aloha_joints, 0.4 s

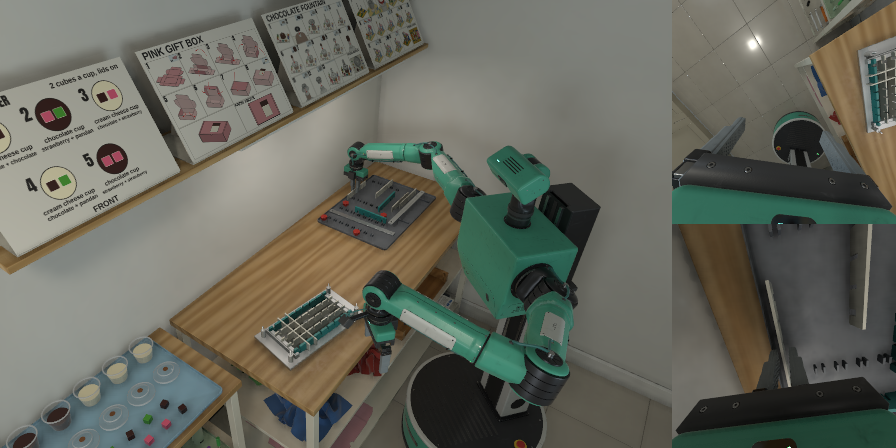R joints 102 98 -118 55 -82 76 -85, 286 -913 32, -1 0 -100, -66 75 0, 15. L joints 117 48 -100 96 -71 98 -132, 587 273 320, 0 0 -100, 0 -100 0, 110. Torso joints 565. Base. Camera 916 1061 1329, -21 -78 -59, -97 25 2
[2.040, 0.832, -1.747, 1.670, -1.241, 1.713, -2.308, 1.00, 1.782, 1.703, -2.058, 0.954, -1.435, 1.327, -1.475, 0.14, 0.565, 0.000, 0.000, 0.000]

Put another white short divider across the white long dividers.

[2.040, 0.832, -1.747, 1.670, -1.241, 1.713, -2.308, 1.00, 1.781, 1.700, -2.059, 0.950, -1.433, 1.329, -1.476, 0.00, 0.565, 0.000, 0.000, 0.000]
